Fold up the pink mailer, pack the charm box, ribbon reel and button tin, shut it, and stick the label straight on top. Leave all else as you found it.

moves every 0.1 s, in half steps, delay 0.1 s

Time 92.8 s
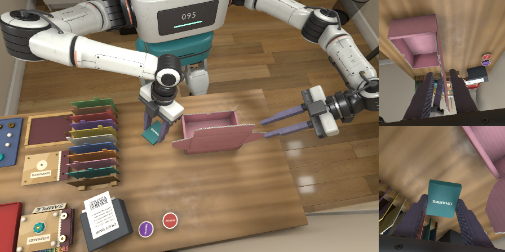C566 R485671317480595475578500437054e423591337 L567648312426567493513503401030e613620390

R600500530502458501500e575488491
R605502516503460499500e581494493
R606506513501460498500
R608510513501460498500
R606512513501460498500
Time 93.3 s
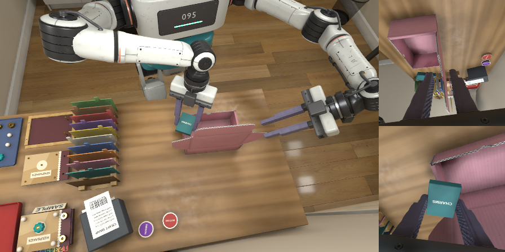C566 R512671324491595470596501472054e444589335 L567648312426567493513503401030e613620390

R605514514501460498500
R603514514501460498500
R594512510499464497500
R576512508499472497500
R549508507501482498500
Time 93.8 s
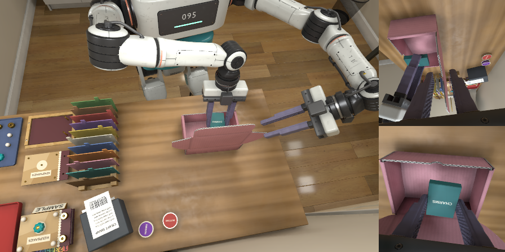C566 R539675327502595469600501507054e464594335 L567648312426567493513503401030e613620390

R520502503
hold
R498500499498500499500
hold
R500500500
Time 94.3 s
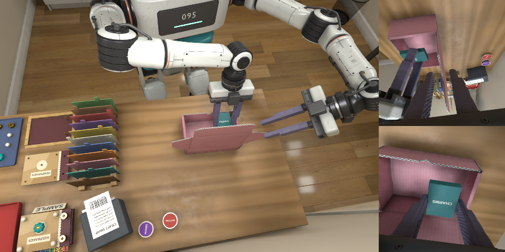C566 R544676328504595469599500513054e469596336 L567648312426567493513503401030e613620390

R501514498
R501538498
R501562498
R500576500e513528494
R500570500
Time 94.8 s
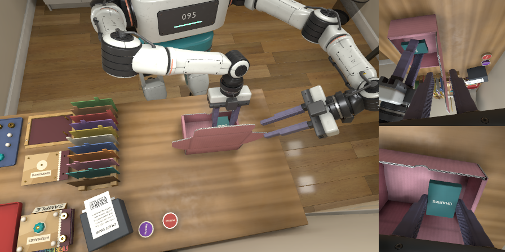C566 R544686328504595469599500513054e470600335 L567648312426567493513503401030e613620390

R500550500
R500532500
R499524502
R500516500
R500508500
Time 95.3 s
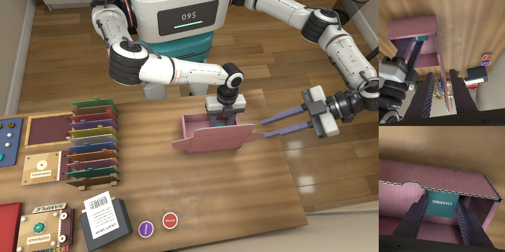C566 R544697328504595469599500513054e473605334 L567648312426567493513503401030e613620390

hold
hold
R500502500500500500510
hold
hold
R500500500
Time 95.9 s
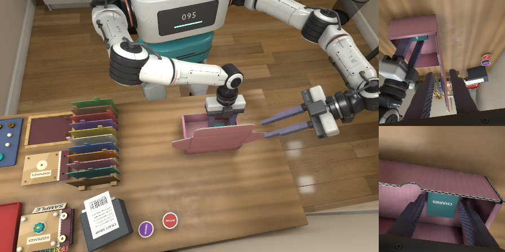C566 R544698328504595469599500513064e473606334 L567648312426567493513503401030e613620390

R500484500
R500456500
R498428499
R500408500
R488404498500502500500
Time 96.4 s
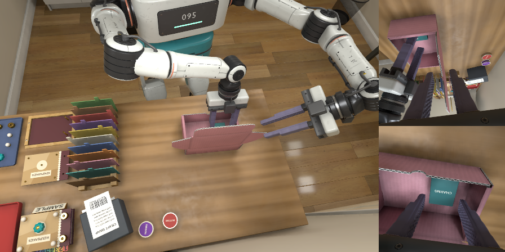C566 R544686328504595469599500513064e471602334 L567648312426567493513503401030e613620390

R466410494497506501500
R439432493495512502500
R412458490495518502500
R397478486495520502500e423470502
R392484487492522504500
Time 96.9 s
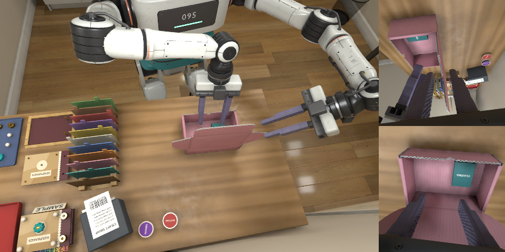C566 R528668326500594466600501503064e458590336 L567648312426567493513503401030e613620390

R392484487492522504500
R392482487494522504500
R393484479494522504500
R397484467492522506500
R406484449492522506500
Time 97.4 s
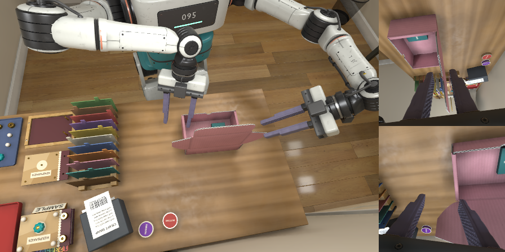C566 R499663321491591460598502483064e435586338 L567648312426567493513503401030e613620390

R421484429492524504500e445506510
R435488415492524504500e462506505
R446488408492522504500e477510500
R457490402492520504500e495512496
R471492396492520504500
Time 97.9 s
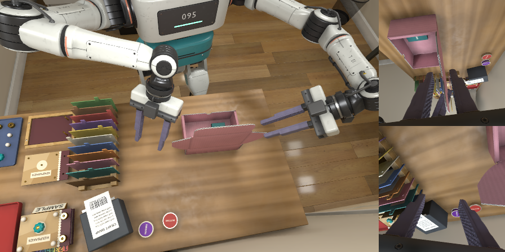C566 R480659300479588457592503462064e421588340 L567648312426567493513503401030e613620390

R491492395490520503500
R510496395490520503500
R522498397490520503500
R526498397490520503500
R526502397490518503500
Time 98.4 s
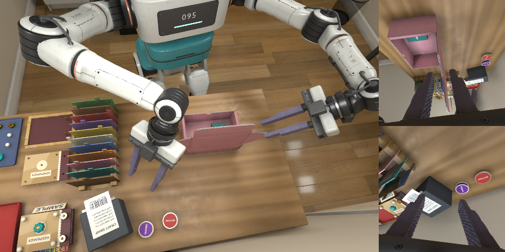C566 R480658272468584457583503444064e432592335 L567648312426567493513503401030e613620390

R525510401490518503500
R519528411491516501500
R509556427494510500500
R499582444494504500500
R492596463496502501500
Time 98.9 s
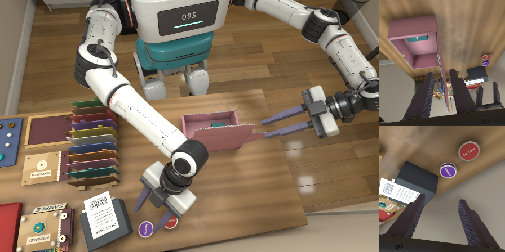C566 R483666248460582458574501432064e455604329 L567648312426567492513503401030e613620390

R489594477
R491576484
R493550489
R497524497
R500506500
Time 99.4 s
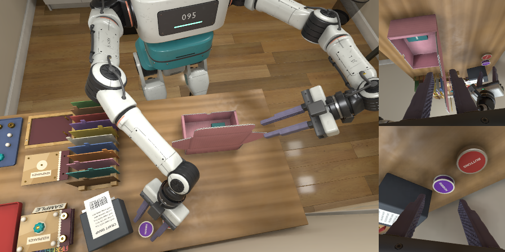C566 R480686243460581457573500432064e458617327 L567648312426567493513503401030e613620390

hold
hold
R498520495500498500503
R494542492
R493546491
R494536494
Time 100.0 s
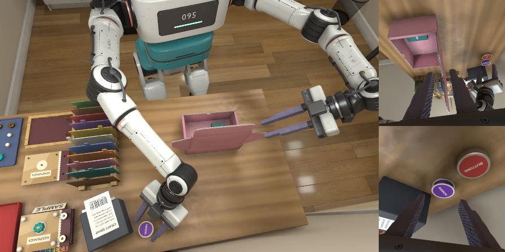C566 R479690242460581457574500433067e457620326 L567648312426567493513503401030e613620390

R496528494
R497522497
R499510497
hold
R500500500
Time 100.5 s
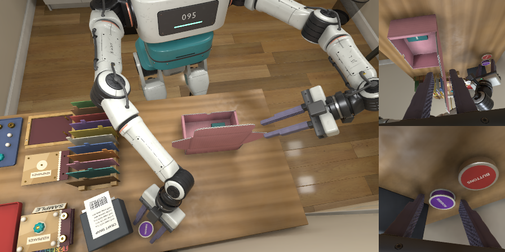C566 R478697241460581457574500433067e458624326 L567648312426567493513503401030e613620390

hold
R500500500500500500479
hold
hold
hold
R500498500
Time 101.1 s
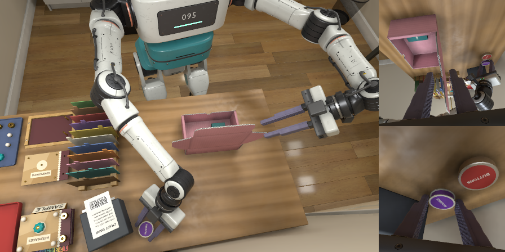C566 R478697241460581456574500433047e458624326 L567648312426567493513503401030e613620390

R503482503
R507462509e497466503
R512434513
R515412518
R517402523
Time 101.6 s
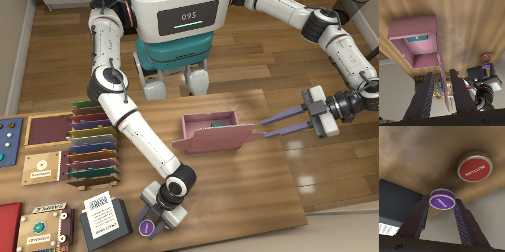C566 R480689242460581456574500433047e458618327 L567648312426567493513503401030e613620390

R515404529500498500500
R505424551500492500500
R494448575500488500500
R487474591502482501500
R481494600502478501500
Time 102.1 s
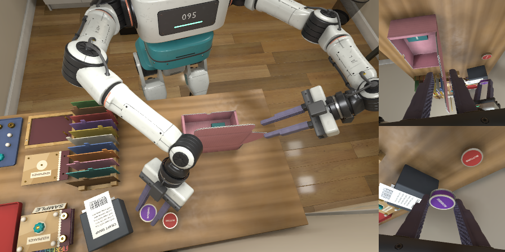C566 R482667254463580453578499437047e447601330 L567648312426567493513503401030e613620390

R480504603503478499500
R479506605503478499500
R484504605502478501500e436478526
R490504605502478501500e451480525
R507504605502478501500e470484519
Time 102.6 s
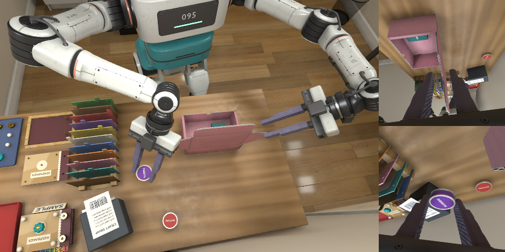C566 R478666282474580446590499455047e425592336 L567648312426567493513503401030e613620390

R524504604502476501500e491484514
R540504602504476501500e514480507
R553502595504476501500
R568506584502476501500
R581510570502474501500
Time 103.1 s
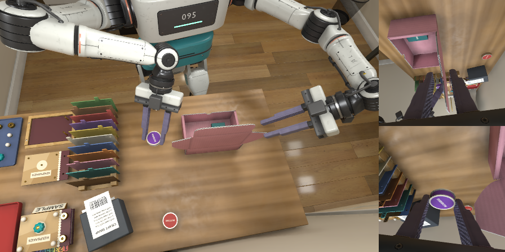C566 R485666310486580442597500477047e424587340 L567648312426567493513503401030e613620390

R595518536502474501500e578494490
R606522500503474499500e577506487
R610526482503474499500e571518485
R608526477501474498500e567524486
R590524479501478498500
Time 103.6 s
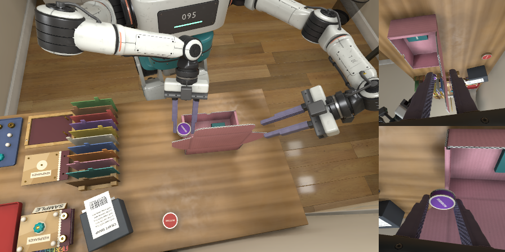C566 R511671317500581441600501501047e445587337 L567648312426567493513503401030e613620390

R569518485501484498500
R539510491501490498500
hold
hold
hold
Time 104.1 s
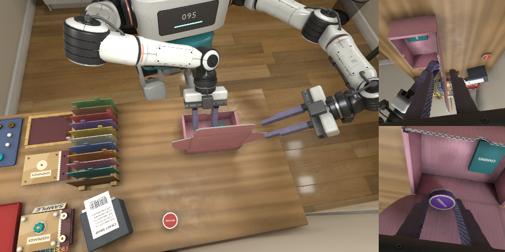C566 R526675314508581442599500513047e454591335 L567648312426567493513503401030e613620390

R501528498
R501556498498500499500
R501572498
R502574501e529536489
R502562501e524526494
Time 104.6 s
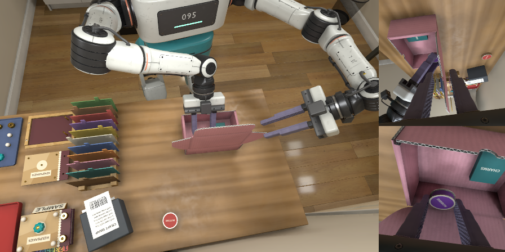C566 R526685313508581441599500513047e457596333 L567648312426567493513503401030e613620390

R500542500500500500500e515522495
R500528500
R498522499
R500512500
hold
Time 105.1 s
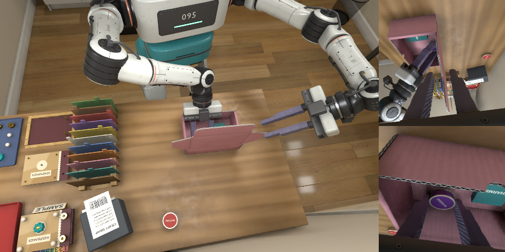C566 R526696313508581441599500513047e461602331 L567648312426567493513503401030e613620390

hold
R500502500502500501511
hold
hold
R500502500500500500500
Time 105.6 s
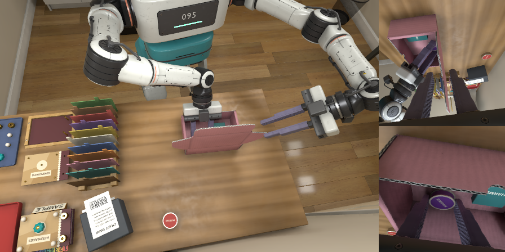C566 R526697313508581442599500513052e461602331 L567648312426567493513503401030e613620390

hold
hold
R500486500
R500458500
R500428500
R500408500e472448518
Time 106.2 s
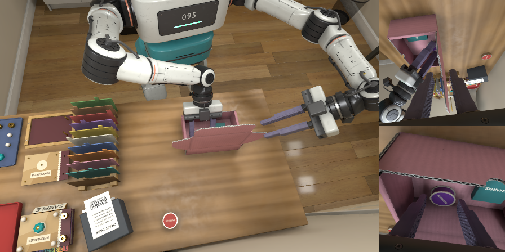C566 R526693313508581442599500513058e460600331 L567648312426567493513503401030e613620390

R486408503e461446520
R463418508502500501500e443454518
R438444514504498501500e421468512
R415476518504496501500e407484509
R400496519504496501500e395496509
